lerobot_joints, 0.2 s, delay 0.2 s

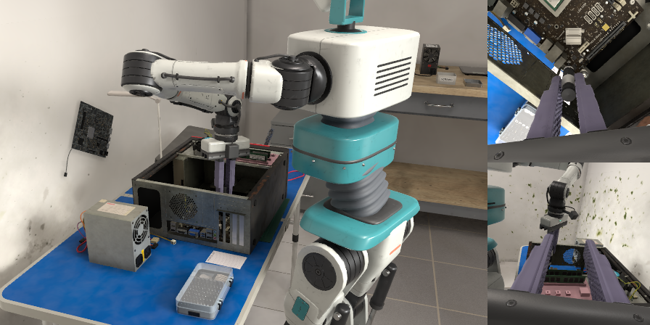R joints 73 57 -94 63 -2 96 -111, 448 -224 353, -23 97 1, 97 23 0, 42. L joints 95 42 -121 130 -102 72 74, 297 188 149, -5 10 -99, -27 -96 -8, 17. Torso joints 393. Base. Camera -555 1032 739, 63 -68 -38, -73 -68 1
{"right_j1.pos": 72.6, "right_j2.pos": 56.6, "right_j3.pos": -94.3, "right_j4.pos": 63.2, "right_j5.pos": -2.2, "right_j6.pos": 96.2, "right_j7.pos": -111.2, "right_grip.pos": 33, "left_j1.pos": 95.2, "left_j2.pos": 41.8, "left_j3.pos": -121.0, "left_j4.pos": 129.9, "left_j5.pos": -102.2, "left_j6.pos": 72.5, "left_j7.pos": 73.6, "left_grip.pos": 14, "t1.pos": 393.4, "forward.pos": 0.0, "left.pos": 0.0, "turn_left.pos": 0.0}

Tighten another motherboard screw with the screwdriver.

{"right_j1.pos": 72.7, "right_j2.pos": 56.6, "right_j3.pos": -94.3, "right_j4.pos": 63.3, "right_j5.pos": -2.2, "right_j6.pos": 96.2, "right_j7.pos": -111.0, "right_grip.pos": 33, "left_j1.pos": 97.5, "left_j2.pos": 40.5, "left_j3.pos": -124.2, "left_j4.pos": 130.5, "left_j5.pos": -102.5, "left_j6.pos": 70.0, "left_j7.pos": 40.2, "left_grip.pos": 0, "t1.pos": 391.9, "forward.pos": -0.1, "left.pos": 0.0, "turn_left.pos": 0.0}
